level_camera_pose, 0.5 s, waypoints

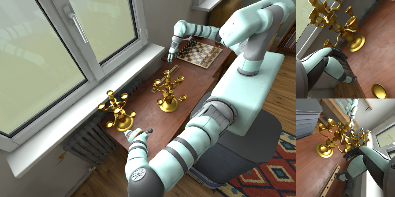R 107 635 827, 1 100 1, -64 1 -76, 53, tips 13 7 104, 20 72 105, 6 72 105. L -176 779 317, 0 100 0, 77 -1 -64, 57, tips 13 -4 104, 20 -74 105, 6 -75 105. Base. Camera 909, -9 79 61, 99 11 0
R527659457501600501436501424053t500500500i500500500m500500500 L456695329500600500577499436057t500500500i500500500m500500500 B500500500

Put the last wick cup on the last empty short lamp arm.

R547679479503600501436503423053 L469713320500600500576500435058
